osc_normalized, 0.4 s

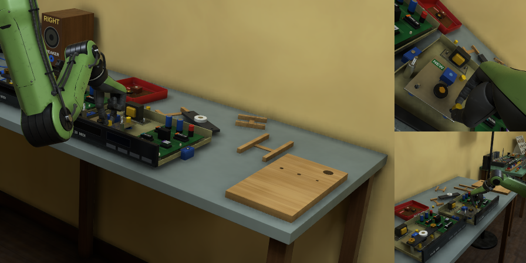R 402 -281 48, -3 -9 -99, 95 -32 0, 3, tips 15 33 124, 16 57 125, 7 45 64, -10 42 56. Base. Camera -1126 -934 682, 90 24 -37, 29 -95 8

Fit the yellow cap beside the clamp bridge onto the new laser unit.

[0.006, -0.006, -0.024, 0.004, 0.001, 0.016, 1.00, 0.000, 0.000, 0.000, 0.000, 0.000, 0.000, 0.000, 0.000, 0.000, 0.000, 0.006, -0.006, 0.000, 0.000, 0.000]
